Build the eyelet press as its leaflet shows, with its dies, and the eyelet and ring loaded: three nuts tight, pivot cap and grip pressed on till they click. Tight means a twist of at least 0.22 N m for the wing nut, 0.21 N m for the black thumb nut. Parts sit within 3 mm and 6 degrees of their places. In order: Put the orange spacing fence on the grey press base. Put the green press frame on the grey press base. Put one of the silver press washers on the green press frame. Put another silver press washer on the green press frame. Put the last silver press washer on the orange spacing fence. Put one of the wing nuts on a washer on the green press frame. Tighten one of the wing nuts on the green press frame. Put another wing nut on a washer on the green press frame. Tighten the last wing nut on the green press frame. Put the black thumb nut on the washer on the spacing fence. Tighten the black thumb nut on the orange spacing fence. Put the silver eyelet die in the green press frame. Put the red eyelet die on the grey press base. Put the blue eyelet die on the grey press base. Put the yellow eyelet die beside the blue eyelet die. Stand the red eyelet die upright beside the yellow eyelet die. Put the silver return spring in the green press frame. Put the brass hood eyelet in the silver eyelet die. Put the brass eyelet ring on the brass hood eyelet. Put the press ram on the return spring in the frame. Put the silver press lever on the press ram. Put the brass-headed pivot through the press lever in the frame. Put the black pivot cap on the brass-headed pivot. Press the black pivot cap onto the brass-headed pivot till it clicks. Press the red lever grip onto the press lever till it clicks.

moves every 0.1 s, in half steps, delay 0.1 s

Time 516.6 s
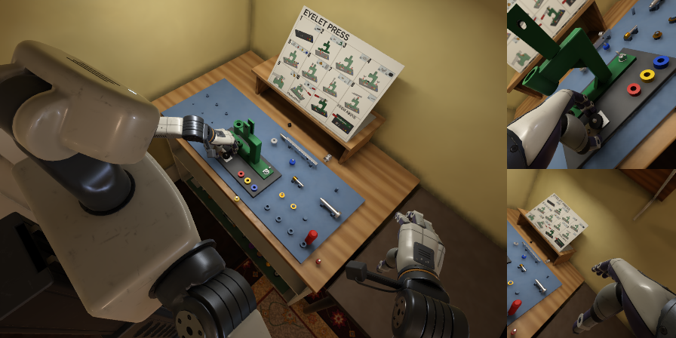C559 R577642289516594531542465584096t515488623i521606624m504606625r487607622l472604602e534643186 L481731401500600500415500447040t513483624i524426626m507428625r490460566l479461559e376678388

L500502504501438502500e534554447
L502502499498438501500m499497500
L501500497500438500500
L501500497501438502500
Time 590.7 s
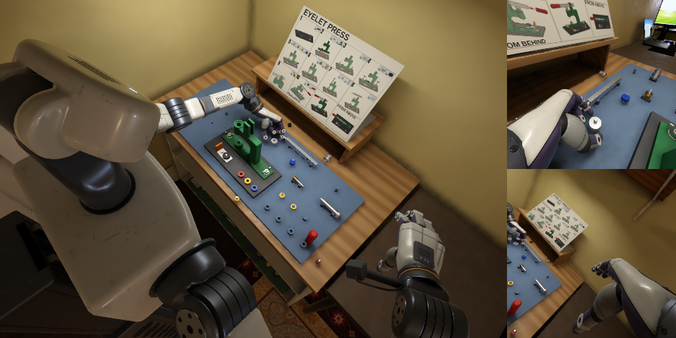C559 R577642290516594531543466584096t515488623i521606624m504606625r487607622l472604602e534643186 L529733422513576437402500479023t515480624i515427625m506457574r490460566l479461560e441674398

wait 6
Lt500496500i500504500
hold
Lt500496500
Lt500496500i500504500
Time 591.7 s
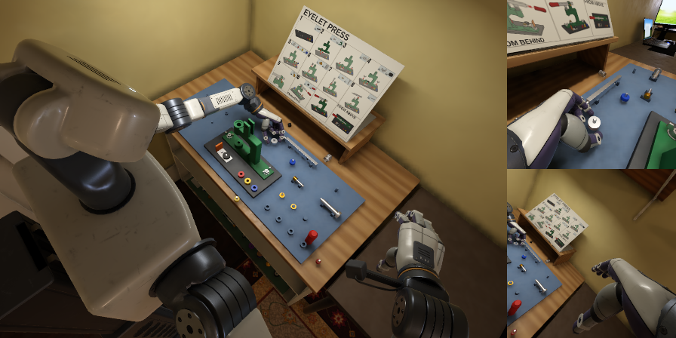C559 R577642290516594531543466584096t515488623i521606624m504606625r487607622l472604602e534643186 L529733422514576437402500479021t515478624i515428625m506457574r490460566l479461560e441674397

hold
Lt500497500i500504500
Lt500497500i500504500
Li500504500
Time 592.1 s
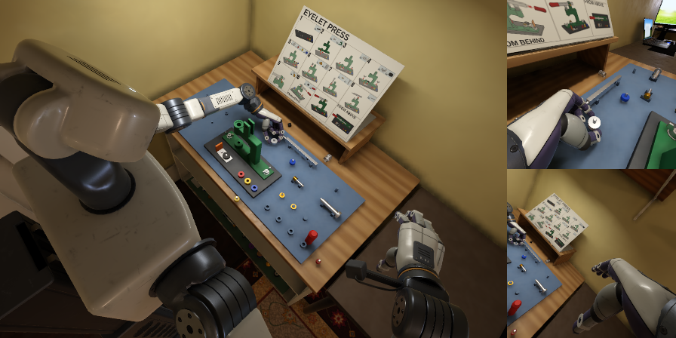C559 R577642290516594531543466584096t515488623i521606624m504606625r487607622l472604602e534643186 L529733422514576437402500479014t515473624i515433625m506457574r490460566l479461560e441674397

Lt500501500i500501500
Lt500495499i501506499m500500499r500500499l500500499
Lt501490498i502511497m500500497r500500497l500500497
Lt501486497i502513496l501500497
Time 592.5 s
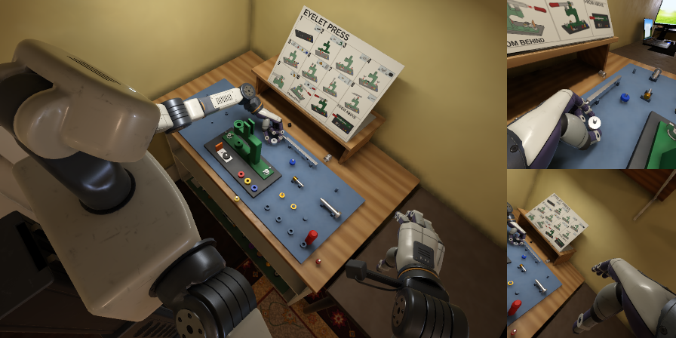C559 R577642290516594531543466584096t515488623i521606624m504606625r487607622l472604602e534643186 L529733422514576437402500479012t515473624i516434626m506457574r490460566l478461560e441674397

L498488501m500500497r500500497
L497468503t501486496i501514496m500500497r500500497l501499498e480496515
L483446512m500500497r500500497l501500498
L459430522m500500497r500500497l500500498
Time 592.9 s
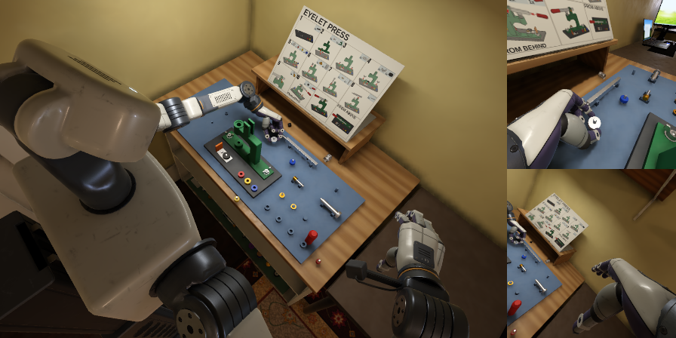C559 R577642290516594531543466584096t515488623i521606624m504606625r487607622l472604602e534643186 L529729423513576437402500479011t515472624i515435625m506457570r490460562l479460556e439674398

L426436525m500500497r500500497l500500498
L398452520
L377474507499500498500m500500497r500499497l500499498
L371488494
